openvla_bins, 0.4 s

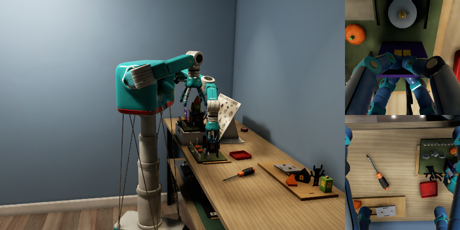R 103 -65 1540, 0 97 24, 60 -19 78, 126, tips 0 -73 123, 72 0 123, 0 72 123, -72 0 123. L 234 157 1819, 1 97 24, 57 -20 80, 4, tips 0 7 123, 8 0 123, 0 -10 123, -10 0 122. Base. Camera 658, 0 -97 -23

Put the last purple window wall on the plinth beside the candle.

128 128 128 128 128 128 255 128 128 128 128 128 128 128 128 128 128 128 128 128 128 128 128 128 128 32 128 142 133 145 128 135 128 111 135 112 128 134 128 128 128
